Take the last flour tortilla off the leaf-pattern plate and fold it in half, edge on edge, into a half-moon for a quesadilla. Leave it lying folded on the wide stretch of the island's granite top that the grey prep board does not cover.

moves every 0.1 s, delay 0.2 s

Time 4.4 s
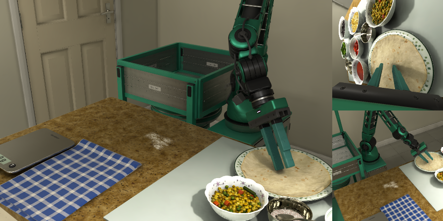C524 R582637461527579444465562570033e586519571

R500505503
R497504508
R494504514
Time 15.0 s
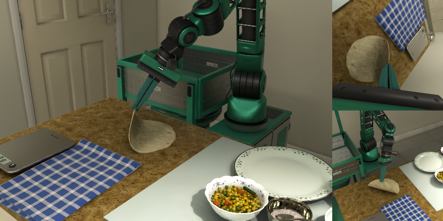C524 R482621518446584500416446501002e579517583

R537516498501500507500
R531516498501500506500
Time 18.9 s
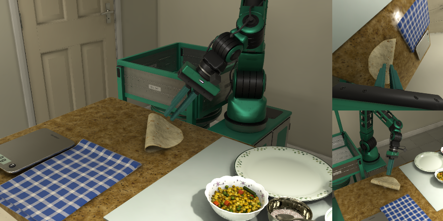C524 R504627518440580501420440501013e584516586

R497502500492511500540
R495502499489516500540
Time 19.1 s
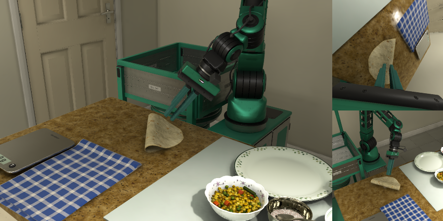C524 R504627518440580501420440509013e584516586

R493502500484522501540
R492504499480527501540
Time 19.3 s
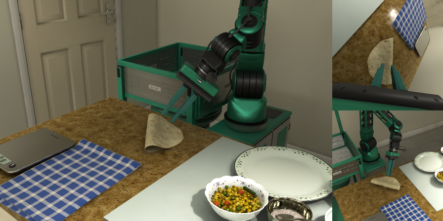C524 R502627518440580501422442525064e584516586

R490504500477531500540
R489504499476533500523
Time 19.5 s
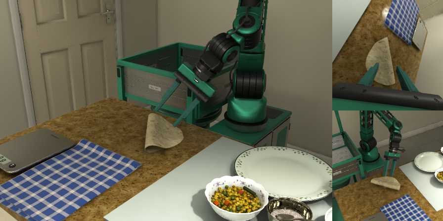C524 R501628518440580501428446544093e583516585

R489503500476534500500
R489503499476533500500
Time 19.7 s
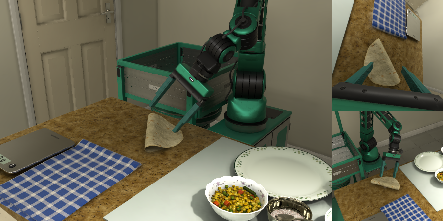C524 R498629518441581502447460574116e583516584

R490503499477531500500
R490505500479529500500
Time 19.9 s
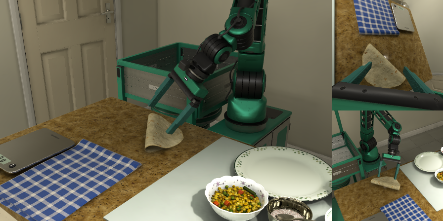C524 R496629518442581502462471588116e582517583

R491508500482525500500
R493512499486518500500
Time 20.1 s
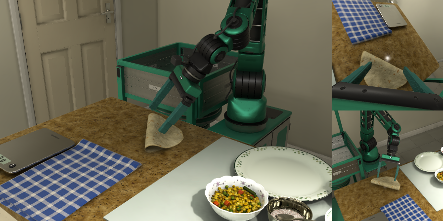C524 R493630518442582501483486598116e581517582

R495519499491511500500
R495523499496505500500
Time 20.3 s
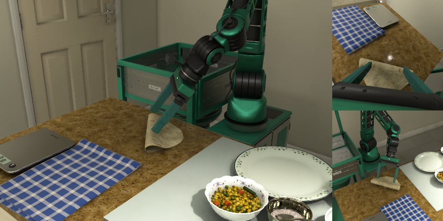C524 R492632518442582501497497600116e580517580

R492517499e488502496
R488509500
